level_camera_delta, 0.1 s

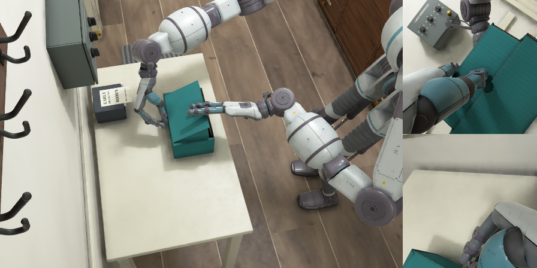R -122 1250 833, 64 61 -46, -77 50 -39, 0, tips 21 52 151, 31 66 155, 6 65 154. L 68 1252 797, -57 74 -36, 80 59 -7, 57, tips 88 -109 107, 47 -179 116, 8 -194 121. Base. Camera 1331, 1 85 53, 100 -1 0

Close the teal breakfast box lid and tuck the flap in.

R500500500t500500500i500498499m500500500 L500502501503501499501t500500500i502500501m500500500 B500500500
